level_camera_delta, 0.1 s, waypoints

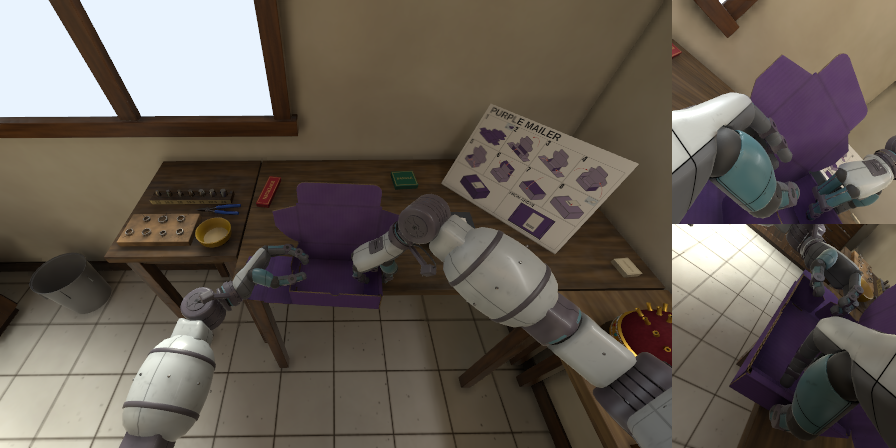R 104 677 406, 18 98 8, -98 18 7, 12, tips 21 36 153, 23 83 154, 9 54 87. L -92 641 418, 100 5 -4, -4 16 -99, 28, tips 21 -34 153, 30 -82 154, 6 -82 155. Base. Head 0 49. Camera 728, 0 75 66, 100 0 0

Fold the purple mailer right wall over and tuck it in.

R500500500499500501488t501513497i501490498m500501498 L500506498500500500501t496501500i500500501m498500500 B500500500 E499500
